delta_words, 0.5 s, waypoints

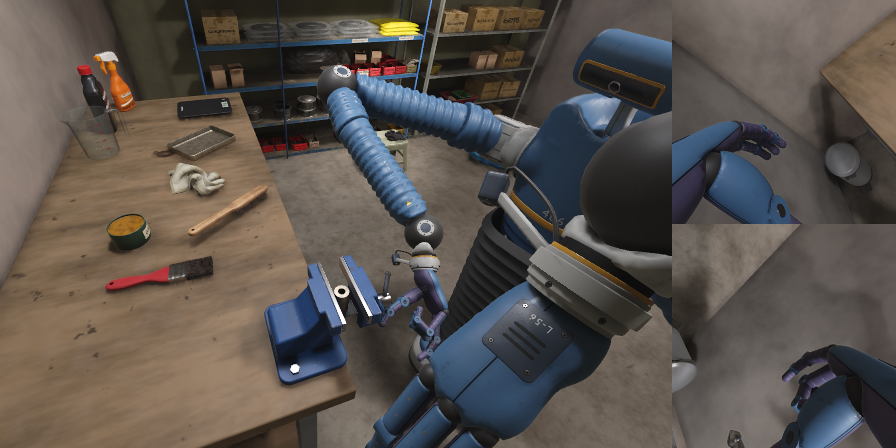R 159 634 370, -62 32 -71, 77 43 -47, 60, tips 10 -9 142, 15 97 142, 7 35 80, -9 32 71. L 106 315 112, 0 100 0, 82 0 57, 116, tips 15 27 139, 23 -111 142, 6 -111 142, -10 -112 137. Camera 1506, 2 66 75, 100 -3 0

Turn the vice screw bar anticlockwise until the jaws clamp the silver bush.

R left 24 up 63 away 56 tipaway 0 open 10t511489498i500501500m500500500r500500500 L left 1 up 1 away 3 tipaway 0
